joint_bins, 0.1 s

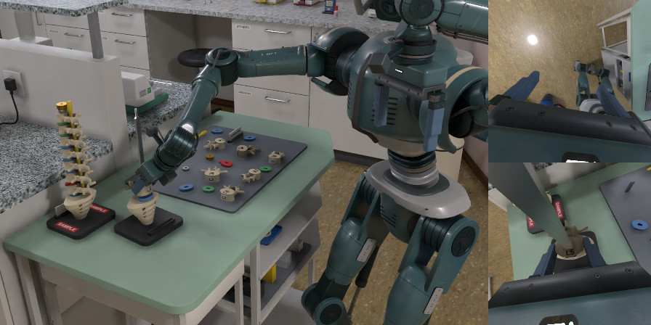R joints 89 30 -110 77 -125 88 119, 595 -299 934, 29 -60 -74, -90 -44 1, 50. L joints -2 124 32 107 -47 103 -147, 322 335 1261, 0 0 -100, 0 -100 0, 110. Torso joints 430. Base. Camera 954 999 1639, -40 -80 -44, -89 46 -2

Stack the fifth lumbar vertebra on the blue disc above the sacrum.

127 128 128 127 127 127 128 108 128 128 128 128 128 128 128 255 128 128 128 128
